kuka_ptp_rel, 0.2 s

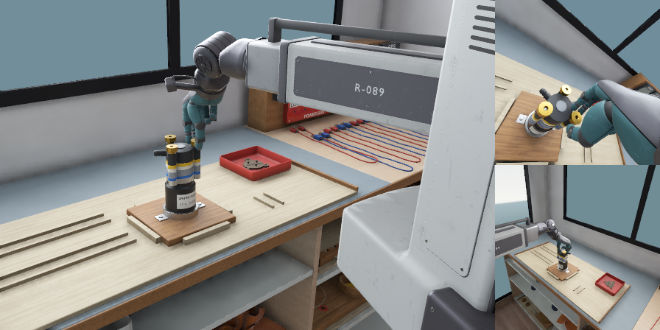R joints -31 89 55 -20 -58 34, 618 291 199, -1 -2 -100, 100 4 -1, 27, tips 14 26 122, 24 67 123, 6 69 124, -8 29 70, -17 31 60. Torso joints 710. Base. Camera -399 533 572, 87 -31 -38, -32 -95 3

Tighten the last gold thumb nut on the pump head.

PTP_REL {A1 4.93, A2 -0.04, A3 -1.1, A4 20.60, A5 3.09, A6 -35.29}
GRIP(26.8)
SET_index({index_x 0.0, index_y 1.1, index_z 0.0})
SET_middle({middle_x 1.0, middle_y 0.4, middle_z -1.0})
SET_ring({ring_x -0.2, ring_y 2.1, ring_z 3.8})
SET_little({little_x -0.1, little_y 0.2, little_z 1.9})
